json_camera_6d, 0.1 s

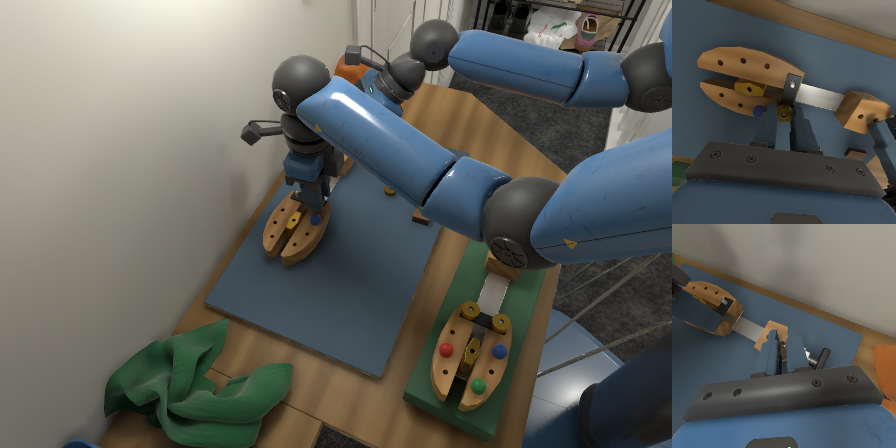R 6 -157 843, -65 53 54, -18 -80 57, 13. L -30 -46 775, 6 58 81, 37 -77 52, 22. Base. Camera 672, -6 -57 -82
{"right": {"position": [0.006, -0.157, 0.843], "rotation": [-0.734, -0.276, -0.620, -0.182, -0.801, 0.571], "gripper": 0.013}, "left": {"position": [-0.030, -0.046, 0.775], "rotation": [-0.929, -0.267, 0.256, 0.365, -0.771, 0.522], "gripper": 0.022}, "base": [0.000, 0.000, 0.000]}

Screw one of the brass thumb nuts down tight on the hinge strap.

{"right": {"position": [0.007, -0.155, 0.847], "rotation": [-0.740, -0.271, -0.616, -0.182, -0.801, 0.571], "gripper": 0.013}, "left": {"position": [-0.031, -0.046, 0.776], "rotation": [-0.924, -0.277, 0.264, 0.378, -0.767, 0.518], "gripper": 0.032}, "base": [0.000, 0.000, 0.000]}
